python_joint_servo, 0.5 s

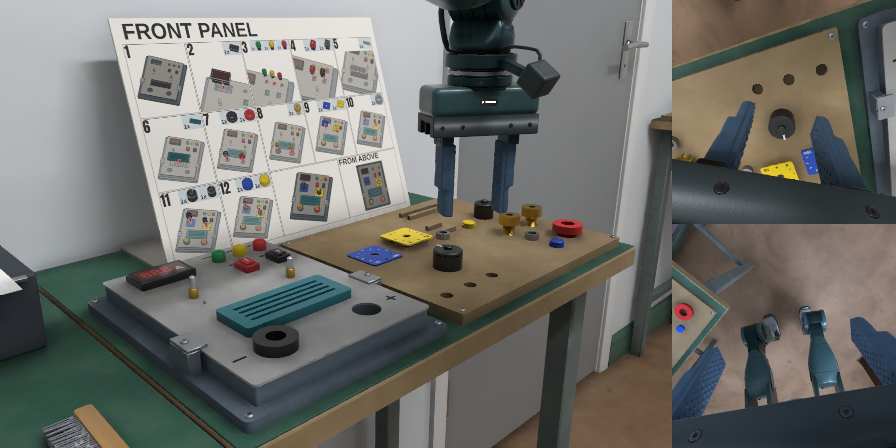R joints 113 26 -91 99 -68 95 -105, 412 -63 270, 0 0 -100, 0 -100 0, 110. L joints 28 95 -38 137 86 -80 48, 280 346 89, 0 0 -100, -6 100 0, 50. Torso joints 366. Base. Camera -338 581 269, 94 -14 -30, -15 -99 -1
right.servo_j([1.976, 0.447, -1.590, 1.736, -1.184, 1.663, -1.839])
right.gripper.move(0.110)
left.servo_j([0.497, 1.659, -0.670, 2.394, 1.498, -1.402, 0.842])
left.gripper.move(0.050)
torso.move(0.366)
base.move(0.000, 0.000, 0.000)

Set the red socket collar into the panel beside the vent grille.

right.servo_j([1.977, 0.448, -1.590, 1.735, -1.183, 1.664, -1.839])
left.servo_j([0.781, 1.044, -0.826, 2.244, 1.299, -1.817, 1.087])
